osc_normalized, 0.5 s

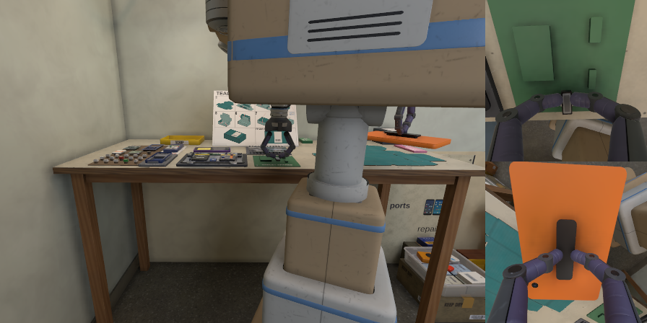R 333 -166 939, 0 0 -100, -87 50 0, 10, tips 0 -13 144, 0 14 145. L 286 211 820, 1 0 -100, 40 -92 0, 8, tips 0 13 130, 0 -12 130. Base. Camera -552 -9 1029, 89 38 -25, 39 -92 1

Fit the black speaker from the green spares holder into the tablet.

[0.000, 0.002, 0.000, 0.000, 0.000, 0.000, 1.00, 0.000, 0.000, 0.000, 0.000, 0.000, 0.000, 0.060, 0.410, 0.163, 0.000, 0.000, 0.000, 1.00, 0.000, 0.000, 0.000, 0.000, 0.000, 0.000, 0.000, 0.000, 0.000]
